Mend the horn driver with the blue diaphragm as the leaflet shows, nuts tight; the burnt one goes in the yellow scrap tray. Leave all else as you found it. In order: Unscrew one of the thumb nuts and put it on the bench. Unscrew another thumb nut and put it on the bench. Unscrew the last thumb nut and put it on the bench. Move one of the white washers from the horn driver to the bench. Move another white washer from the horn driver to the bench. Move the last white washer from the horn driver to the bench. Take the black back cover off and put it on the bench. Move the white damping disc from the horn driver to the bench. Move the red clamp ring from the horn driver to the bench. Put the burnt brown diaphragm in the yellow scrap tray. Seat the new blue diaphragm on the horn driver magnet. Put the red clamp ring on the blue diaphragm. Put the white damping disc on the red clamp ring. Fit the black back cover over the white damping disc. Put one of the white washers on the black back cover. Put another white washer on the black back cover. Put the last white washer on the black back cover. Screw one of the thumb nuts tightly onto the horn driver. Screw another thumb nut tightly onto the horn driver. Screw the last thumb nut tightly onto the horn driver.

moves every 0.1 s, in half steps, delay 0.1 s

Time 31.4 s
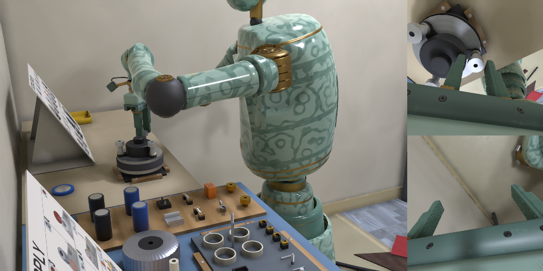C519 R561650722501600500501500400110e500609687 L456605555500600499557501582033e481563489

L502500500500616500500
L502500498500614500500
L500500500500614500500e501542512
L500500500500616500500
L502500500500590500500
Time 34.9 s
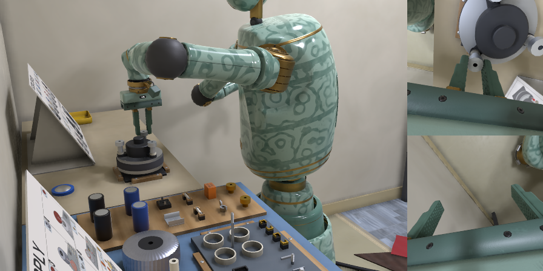C519 R561650722501600500501500400110e500609687 L456605556499600500418500443023e483538490

L500500498498386500500
L500500498498384500500
L502500498498384500500
L502500498498384500500
L502500498498386500500
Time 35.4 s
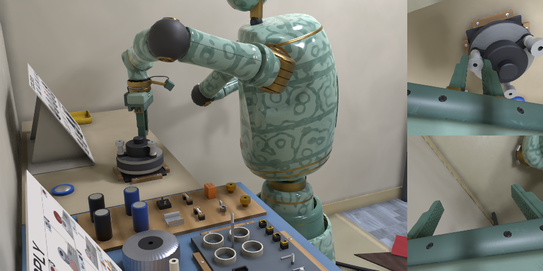C519 R561650722501600500501500400110e500609687 L456605556499600500509500400023e484528493

L502500498498410500500
L500500498498454500500
hold
hold
L500500500500502498510
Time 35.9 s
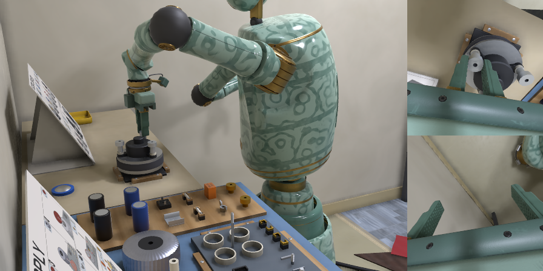C519 R561650722501600500501500400110e500609687 L456605556499600500548500412023e485524495

hold
L502500500498500500500
L502500500
L502500500500508500500
L500500500500548500500
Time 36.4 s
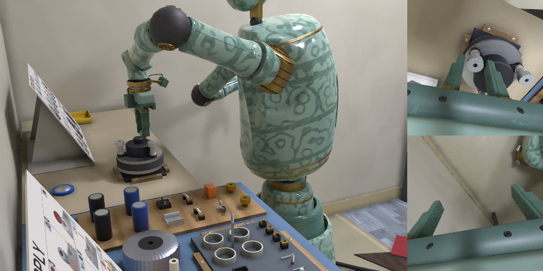C519 R561650722501600500501500400110e500609687 L456605556500600499546500411033e485525495

L500498500500592500500
L502498500500612500500
L502500500500616498500
L500500500500618498500
L500500500502618500500
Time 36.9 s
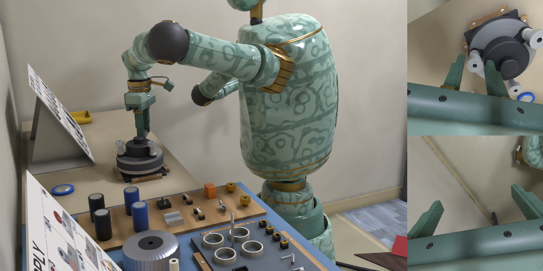C519 R561650722501600500501500400110e500609687 L456605556500600499454499411033e483534491

L502500500502616500500
L502500500500618500500
L500500500500616500500
L500500500500616500500
L502500498500616500500
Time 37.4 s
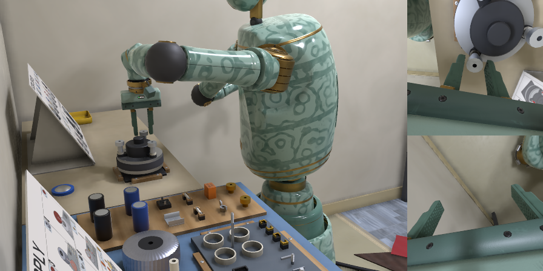C519 R561650722501600500501500400110e500609687 L456605556500600500400500498033e482544489

L502498500500618500500
L500498500500618500500
L500500500500618500500
L502500498500616500500
L502500500500616500500
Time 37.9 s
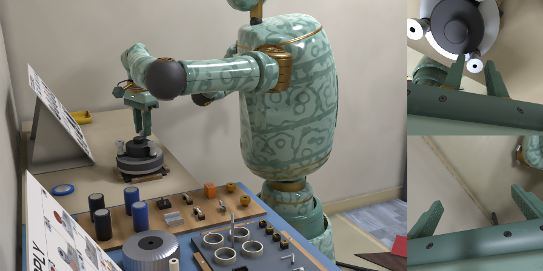C519 R561650722501600500501500400110e500609687 L456605555500600500451500587033e481553488

L502500500500616500500
L500500500500616500500
L500500500500616500500
L500500500500616500500
L502500500500616500500
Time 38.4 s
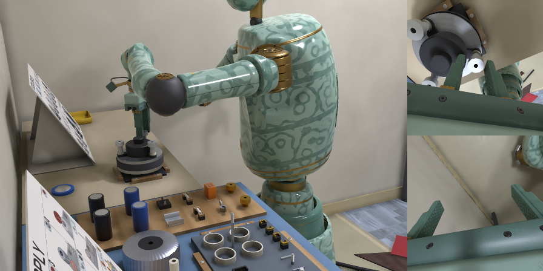C519 R561650722501600500501500400110e500609687 L456605555500600499552501585033e481562489

L502498500500608500500e500540508
L500498500500570500500
L500500500
L500500500500504500500
L502500500
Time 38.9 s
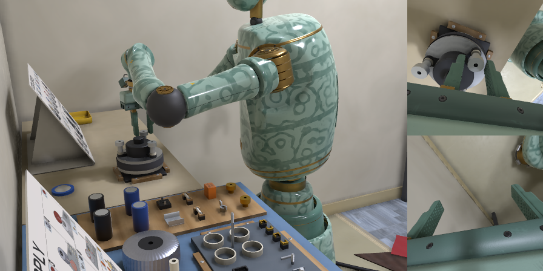C519 R561650722501600500501500400110e500609687 L456605555499600499588501547033e481567490

hold
hold
hold
L500498500500500500467
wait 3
L500498500500474500500
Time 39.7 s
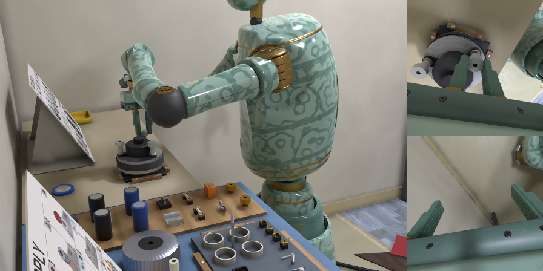C519 R561650722501600500501500400110e500609687 L456605555500600499588501547023e481567490

L500498500500430500500
L500498500500400500500
L500500498500390500500
L500500498500388500500
L500500498498388500500
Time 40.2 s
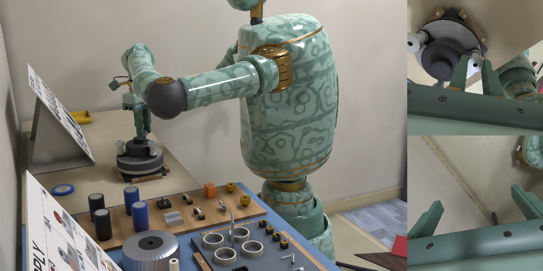C519 R561650722501600500501500400110e500609687 L456605556500600500534500594023e481559488

L498500498498388500500
L498500498498388500500
L498500498498386500500
L498500498498388500500
L498500498498388500500e502472500
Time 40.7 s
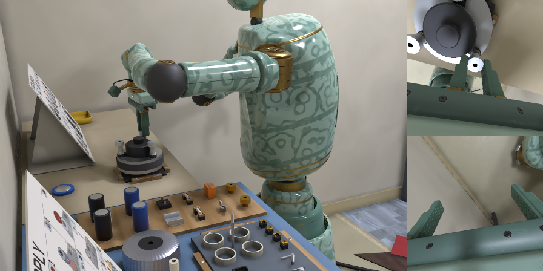C519 R561650722501600500501500400110e500609687 L456605556500600500437500578023e482550488

L500500498498388500500
L500500496498388500500
L500500496498388500500
L500500496498388500500
L500500498498386500500
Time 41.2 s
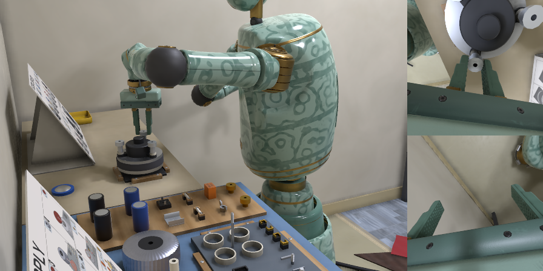C519 R561650722501600500501500400110e500609687 L456605556499600500401499486023e482542489

L500500498498388500500
L500500498498388500500
L500500498498388500500
L500500498498388500500
L502500498498388500500
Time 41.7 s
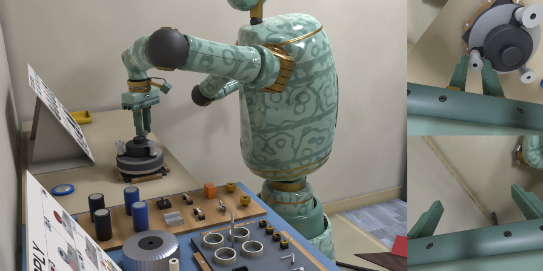C519 R561650722501600500501500400110e500609687 L456605556499600500460500408023e484532492

L502500498498386500500
L502498498500412500500
L500496498500456500500
L500494500
hold
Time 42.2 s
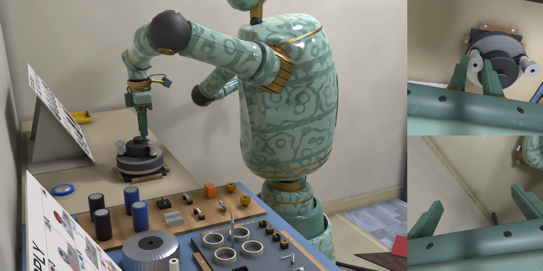C519 R561650722501600500501500400110e500609687 L456605556500600500530500405023e485526494

hold
hold
L502478500
L500458506500506500500
L500454538500540500500
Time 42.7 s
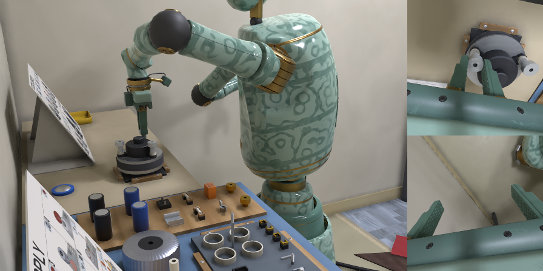C519 R561650722501600500501500400110e500609687 L456601556499600500529500404023e486524494

L497468572500578500500
L496490598500596498500
L497512606500600498500
L496540598500600500500
L498562584502600502500
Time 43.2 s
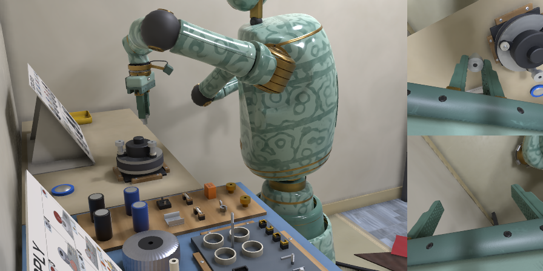C519 R561650722501600500501500400110e500609687 L455597574501600499466499406023e478527508

L499582562504600500500
L498588540504600500500
L499582520502600502500
L500568508502594502500
L500550502502570502500
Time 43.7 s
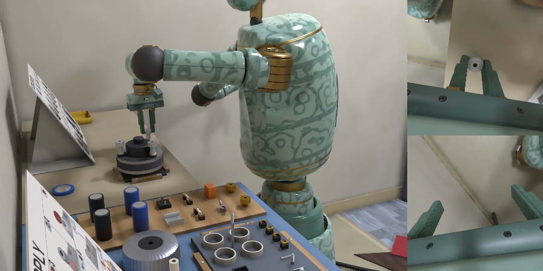C519 R561650722501600500501500400110e500609687 L454619589500600499402500479023e469554520

L500532500500542500500
L502516498500518500500
hold
L502504498500500500500
hold
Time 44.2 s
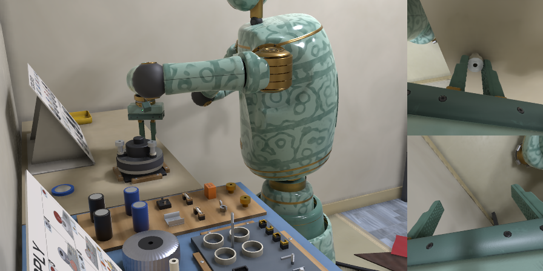C519 R561650722501600500501500400110e500609687 L454624590500600500400500506023e469558520

L502504498500500500517
hold
hold
hold
hold
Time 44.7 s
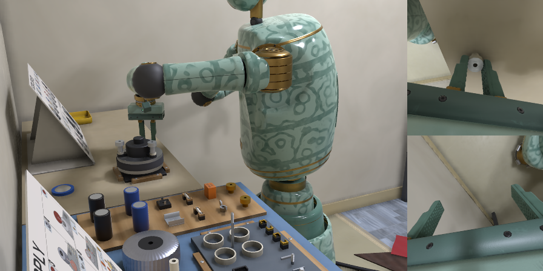C519 R561650722501600500501500400110e500609687 L454624590499600500400499507023e469558520

hold
L500496500
L500478500
L500454498500506500500
L497428486500542500500
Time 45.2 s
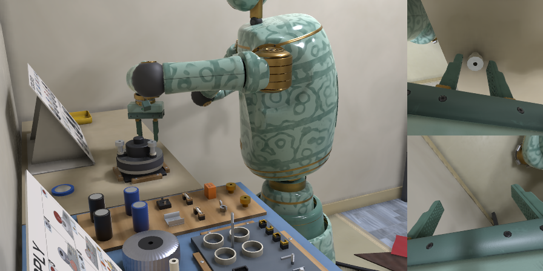C519 R561650722501600500501500400110e500609687 L454622589500600500400500507040e469557520

L493410470500580500500
L487416443500600500500
L480434417498606500500
L478458401498606498500
L475474393500606498500
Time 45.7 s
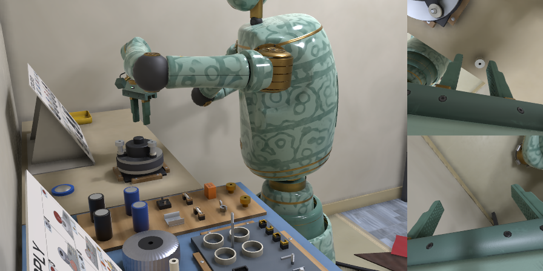C519 R561650722501600500501500400110e500609687 L450601573499600500440500580040e473552505

L473486389500606498500
L473494389498606500500e537546428
L475498395498606500500e535548440
L478500405500606500500
L482500421500604500500
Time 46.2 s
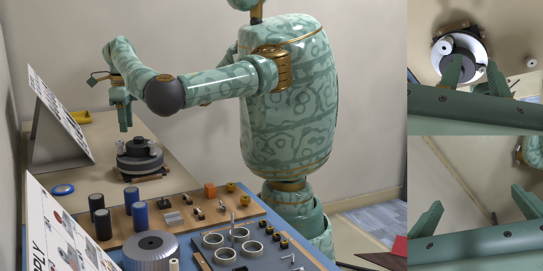C519 R561650722501600500501500400110e500609687 L444599548500600500523500597040e481561490

L485500439498598500500
L492500464498562500500
L497500488498524500500
hold
hold
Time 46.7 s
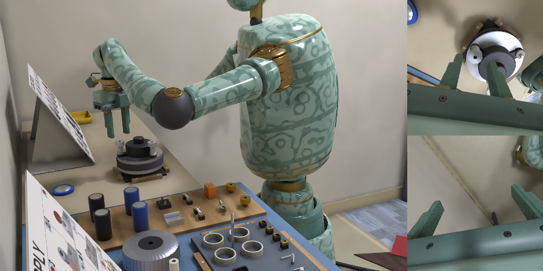C519 R561650722501600500501500400110e500609687 L442599537500600499572501570040e485567484

hold
hold
L500510500
L500520498
L500530498
L500532500
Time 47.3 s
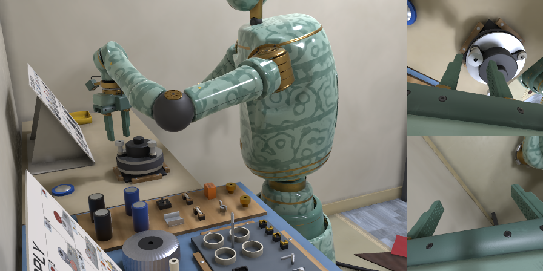C519 R561650722501600500501500400110e500609687 L442603537500600499572501570040e486570484

L502520500
L502506500
hold
hold
L500500502500500500460
L502500502
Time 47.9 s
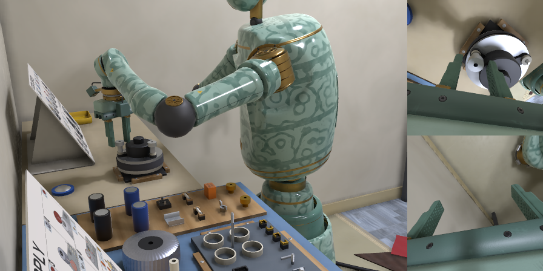C519 R561650722501600500501500400110e500609687 L442606537500600499572501570040e486572484

hold
L502500500502492500500
L502500500500452500500
L502500500500410500500
L502500500500388500500
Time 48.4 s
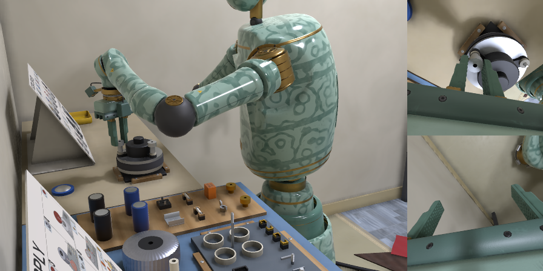C519 R561650722501600500501500400110e500609687 L442606537500600499554501584023e486569483

L502500500500382500500
L502500500500382500500
L502500500500382500500
L502500500500382500500
L502500500500384500500
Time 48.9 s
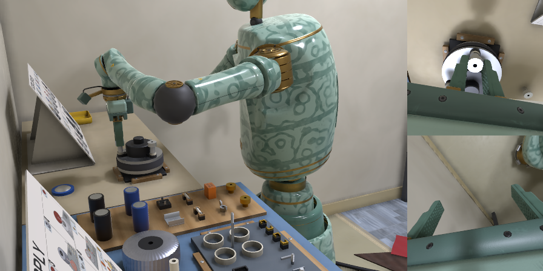C519 R561650722501600500501500400110e500609687 L442606537499600500453500588023e487560481

L502500500500384500500
L502500502500384500500
L502500502500384500500
L502500502500384500500
L500500502500384500500
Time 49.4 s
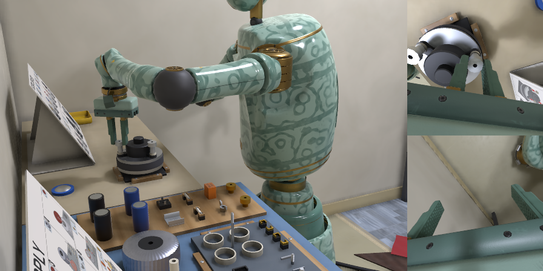C519 R561650722501600500501500400110e500609687 L442606537499600500400499501023e487553481

L500500502500382500500
L500500502500384500500
L500500502500384500500
L500500502500384500500
L500500502500384500500
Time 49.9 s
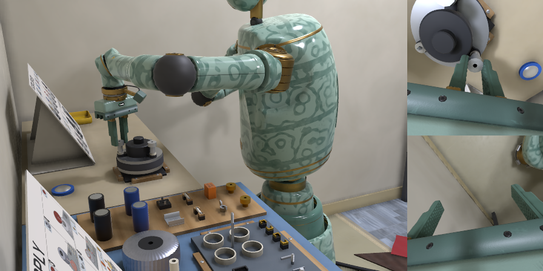C519 R561650722501600500501500400110e500609687 L442606537499600500451499413023e487545482

L500500502500384500500
L500500502500384500500
L500500502500382500500
L500502502500384500500
L500502502500384500500
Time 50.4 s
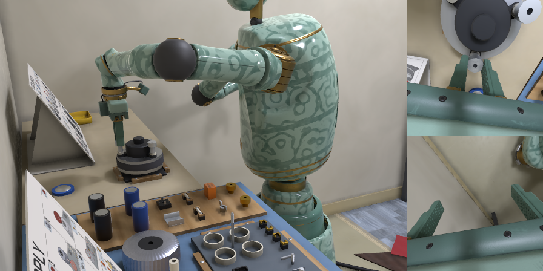C519 R561650722501600500501500400110e500609687 L442606537500600500553500415023e488538483

L500502500500392500500
L500502500500430500500
L500502500500474500500
hold
hold
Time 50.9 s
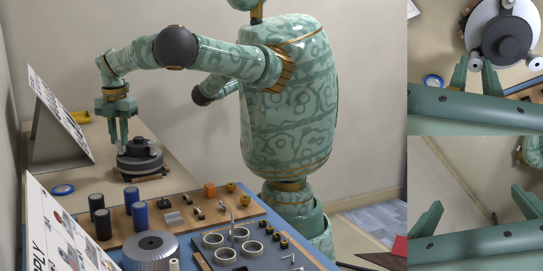C519 R561650722501600500501500400110e500609687 L442606537500600500593500462023e488534485

L500502502500500500510
hold
hold
hold
L500500500
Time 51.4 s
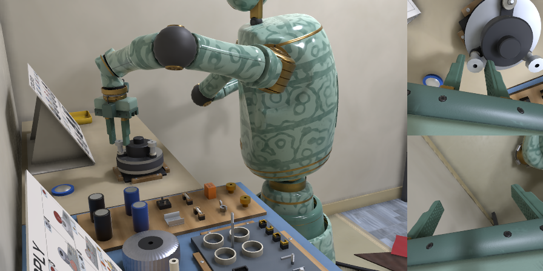C519 R561650722501600500501500400110e500609687 L442606538500600500593500463033e488534485

L500498500500502500500
L500498498500510500500
L502500500500548500500
L502500498500590500500
L502498500500610500500
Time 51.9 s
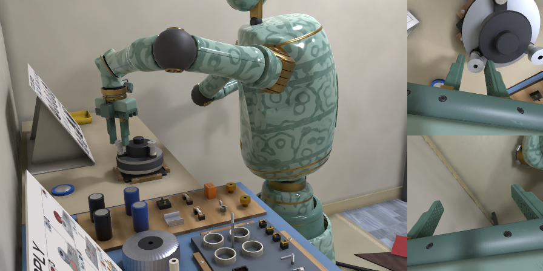C519 R561650722501600500501500400110e500609687 L442606537500600500575500434033e488536484

L500498500500614500500
L500500500500616500500
L500500500500616500500
L502500500500616500500
L502500500500616500500
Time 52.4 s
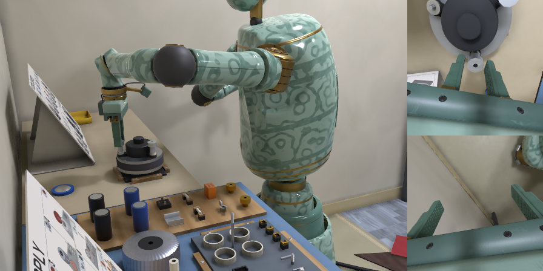C519 R561650722501600500501500400110e500609687 L442606537499600500479500402033e487544482

L502500500500614500500
L500498500500616500500
L500498500500616500500
L500500500500614500500
L502500500500614500500
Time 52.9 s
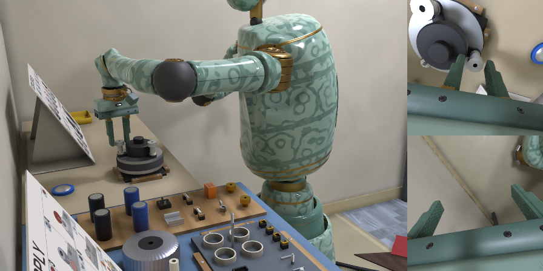C519 R561650722501600500501500400110e500609687 L442606537500600500405500470033e487552481

L502500500500616500500
L500500500500616500500
L500500500500614500500
L502500500500614500500
L502500500500616500500
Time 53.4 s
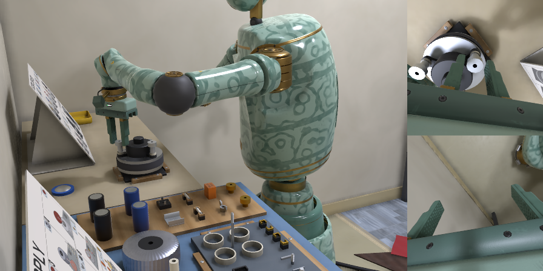C519 R561650722501600500501500400110e500609687 L442606537500600500427500568033e487559481

L500498500500616500500
L500498500500614500500
L502500500500614500500
L502500500500616500500
L500500500500616500500
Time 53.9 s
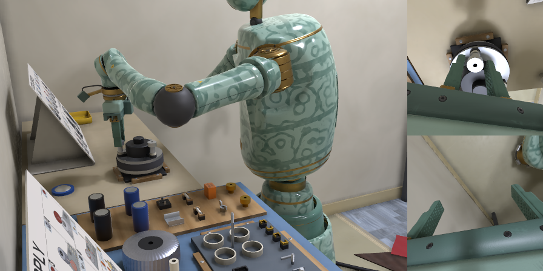C519 R561650722501600500501500400110e500609687 L442606537500600499523501597033e486566483

L500500500500616500500
L502500500500614500500e501538512
L502498500500608500500
L500500500500568500500
L500500500500526500500
